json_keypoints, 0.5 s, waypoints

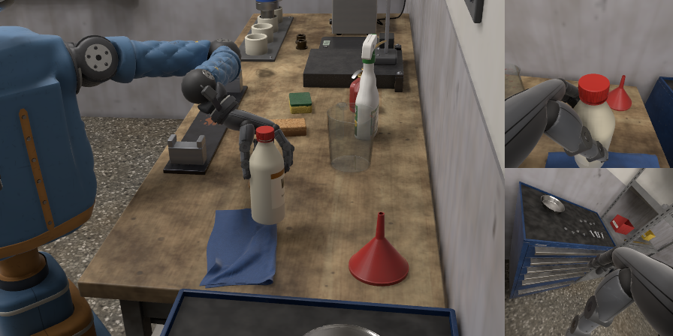R 431 -99 311, 0 0 -100, 100 0 0, 96, tips 17 -13 122, 29 106 123, 6 107 125, -18 107 121. L 485 424 160, 57 -20 -80, -34 -94 0, 63, tips 16 -3 125, 27 -82 125, 6 -82 125, -14 -43 56. Camera 1445 -249 781, -74 49 -47, 57 82 -5
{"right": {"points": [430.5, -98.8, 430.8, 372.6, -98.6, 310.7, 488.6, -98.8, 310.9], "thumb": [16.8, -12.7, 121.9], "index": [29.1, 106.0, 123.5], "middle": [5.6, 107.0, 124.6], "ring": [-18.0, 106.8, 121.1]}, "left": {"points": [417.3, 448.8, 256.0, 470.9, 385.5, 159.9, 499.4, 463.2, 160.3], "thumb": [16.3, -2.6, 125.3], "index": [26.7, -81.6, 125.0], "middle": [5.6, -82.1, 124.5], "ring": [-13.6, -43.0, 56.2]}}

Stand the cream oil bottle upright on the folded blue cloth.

{"right": {"points": [430.5, -98.8, 430.7, 372.6, -98.6, 310.7, 488.6, -98.7, 310.8]}, "left": {"points": [413.0, 397.7, 230.4, 461.6, 333.9, 134.8, 493.2, 393.9, 135.0], "thumb": [18.5, -23.7, 126.1], "index": [25.9, -70.0, 123.9], "middle": [5.6, -71.7, 122.5], "ring": [-13.5, -43.0, 56.1]}}
